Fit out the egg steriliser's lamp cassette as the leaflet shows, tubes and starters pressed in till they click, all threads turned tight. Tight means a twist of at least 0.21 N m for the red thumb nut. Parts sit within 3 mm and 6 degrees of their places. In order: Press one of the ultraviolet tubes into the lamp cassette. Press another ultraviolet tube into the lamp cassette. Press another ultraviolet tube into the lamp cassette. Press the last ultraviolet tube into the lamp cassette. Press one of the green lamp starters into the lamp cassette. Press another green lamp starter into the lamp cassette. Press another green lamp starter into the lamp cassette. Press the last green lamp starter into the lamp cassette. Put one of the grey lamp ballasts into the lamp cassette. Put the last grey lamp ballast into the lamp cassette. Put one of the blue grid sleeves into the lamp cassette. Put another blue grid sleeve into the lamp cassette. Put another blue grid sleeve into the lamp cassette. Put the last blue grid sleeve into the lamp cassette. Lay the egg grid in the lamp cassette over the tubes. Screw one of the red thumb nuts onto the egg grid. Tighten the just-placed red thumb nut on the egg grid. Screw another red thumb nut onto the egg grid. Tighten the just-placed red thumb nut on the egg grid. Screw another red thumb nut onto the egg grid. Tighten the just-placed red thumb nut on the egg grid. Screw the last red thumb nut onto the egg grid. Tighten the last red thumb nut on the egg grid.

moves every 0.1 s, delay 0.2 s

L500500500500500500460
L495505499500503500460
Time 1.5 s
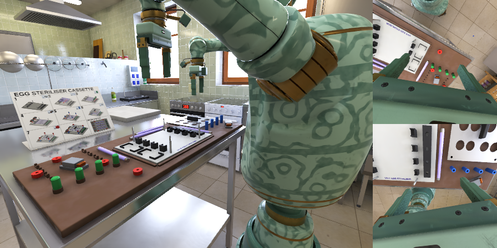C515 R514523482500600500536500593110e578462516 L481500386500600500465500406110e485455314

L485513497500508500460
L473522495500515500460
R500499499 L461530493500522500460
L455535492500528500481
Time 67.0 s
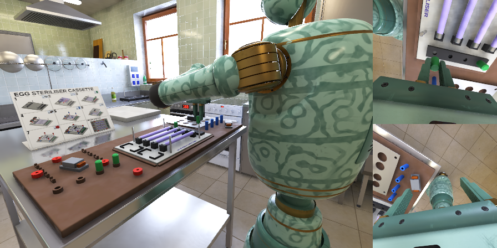C515 R585530529500600500599500513110e657474515 L514553470500600500420500560019e480515408

L501525499
L500519500
L500515500
L500513499e505514498
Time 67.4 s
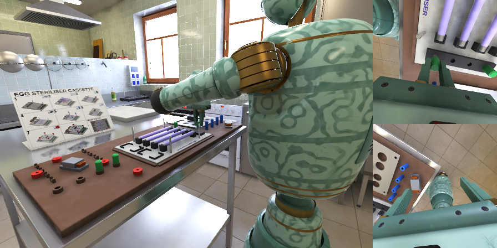C515 R585530529500600500599500513110e657474515 L514561470500600500420500560019e482520408

L501513499
L500512499
L500510499
hold
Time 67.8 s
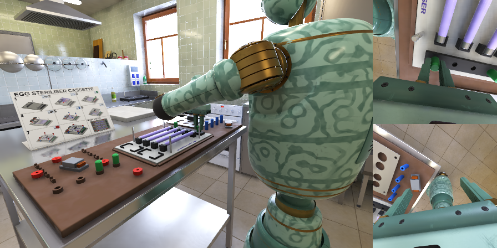C515 R586530529500600501599500513110e657474515 L514566470500600500420499560019e483526407

hold
hold
L500505499
L500501499
L500499499
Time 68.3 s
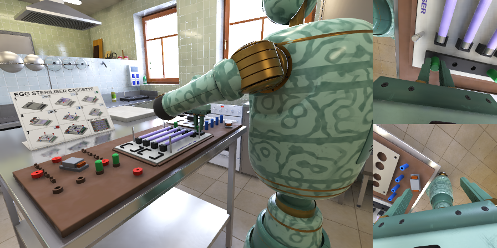C515 R586530529500600501599500513110e657474516 L514566470500600500420499560019e483526407

L500498499
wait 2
L500497499500500500515
hold
L500495499
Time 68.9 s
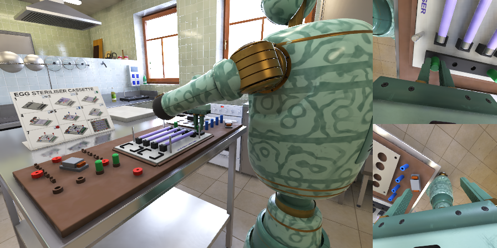C515 R585530529500600500599500513110e657474515 L514566470500600500420500560019e483525407

L500495499
L499486499
L497477497
L488474488
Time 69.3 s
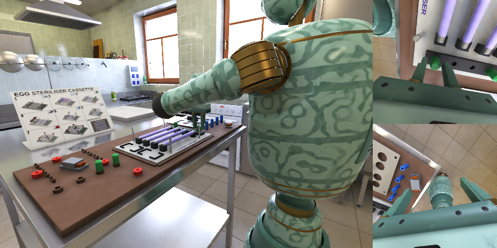C515 R585530529500600500599500513110e657474515 L514564470500600500420500560034e482523407

L478478478
L465483467e475490466
L457488460e474495455
L453492456e475497447
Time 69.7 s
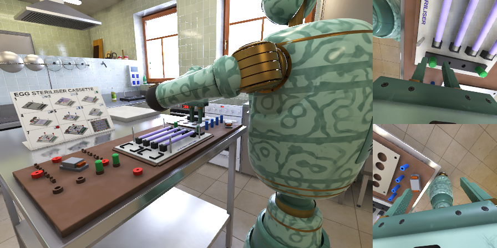C515 R586530529500600500599500513110e657474515 L509555465500600501420499560034e477516403

L452495454e479497445
L452497454e484499444
L452498454e489499444
L452500454e494499444
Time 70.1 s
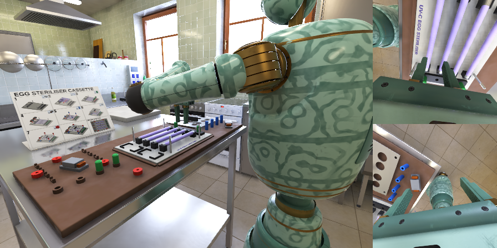C515 R585530529500600500599500513110e657474515 L492551447500600501420499560034e468515382

L451501454e498499446
L451501454e502498449
L452502455e504497452
L452503455e506494457
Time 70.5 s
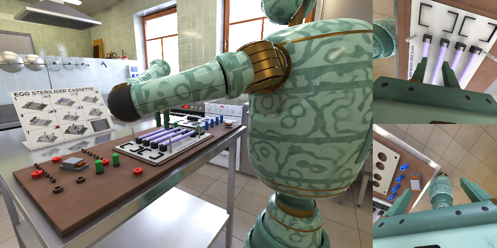C515 R585530529500600500599500513110e657474515 L473550428500600501420499560034e466515358

L452504455e508494460
L452503454e509493464
L453504455
L454505457
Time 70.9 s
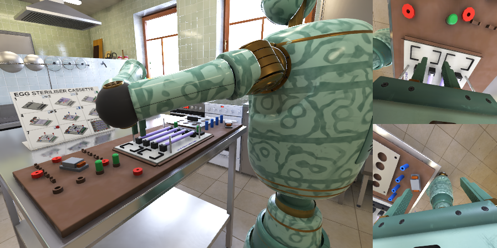C515 R585530529500600500599500513110e657474515 L453551408500600501420500560034e469513339

L457505459
L466504467
L476503476
L487502488
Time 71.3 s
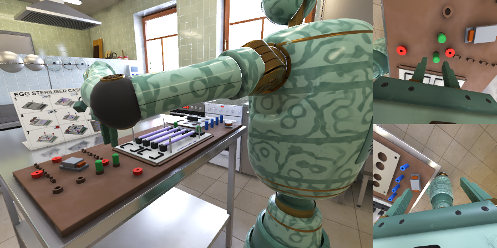C515 R585530529500600500599500513110e657474515 L435553390500600501420500560034e473510329

hold
hold
hold
hold
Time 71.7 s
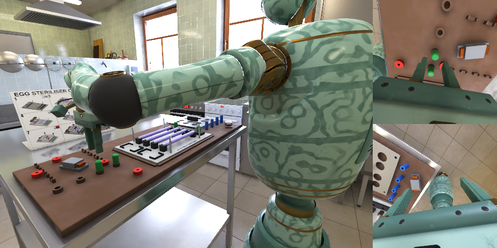C515 R585530529500600500599500513110e657474515 L429554383500600500420500560034e473509327

hold
hold
L501499501
hold
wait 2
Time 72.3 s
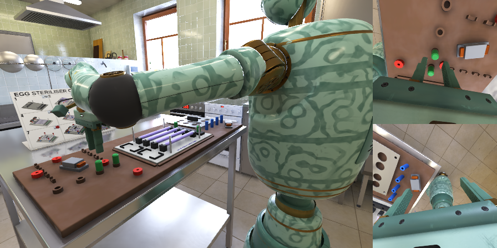C515 R585530529500600500599500513110e657474515 L429554383500600500420500560034e473509327

L500508500500500500506
L500517500
L500525500
L501527500
